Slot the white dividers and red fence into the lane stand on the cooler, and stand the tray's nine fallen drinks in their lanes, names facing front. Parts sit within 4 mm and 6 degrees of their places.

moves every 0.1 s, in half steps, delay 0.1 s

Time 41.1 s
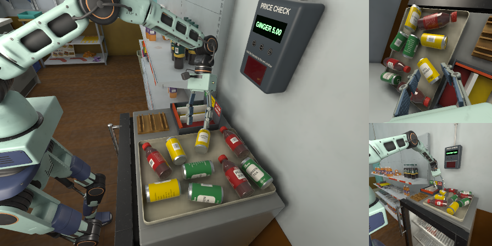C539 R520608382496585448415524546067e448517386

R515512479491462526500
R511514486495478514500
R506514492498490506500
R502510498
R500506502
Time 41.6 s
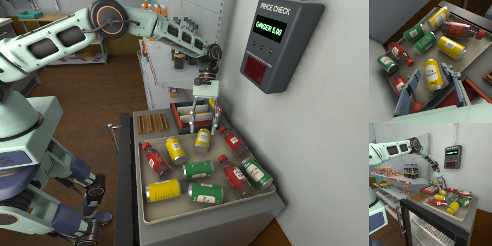C539 R523611377496581442403510521067e451523386

hold
hold
R500500500
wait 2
R504520498
R506542498
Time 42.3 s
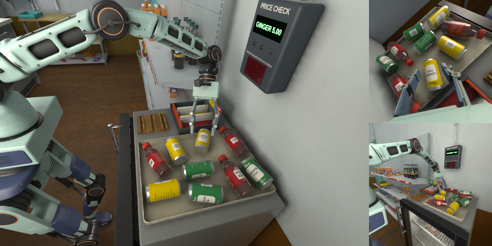C539 R523612377496581442403511522067e451524386

R506554498
R506548498
R504534498
R502524500
R502514500500500500500
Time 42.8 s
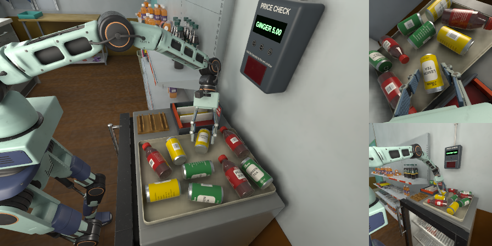C539 R525624377496581442403511522067e454532387

R502508500500500500482
hold
hold
hold
hold
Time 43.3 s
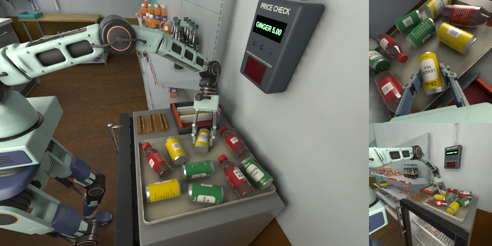C539 R525625377496581442403511522051e454533387

hold
R500498502
R498482502498504494500
R498466502499510486500
R500466502501524466500
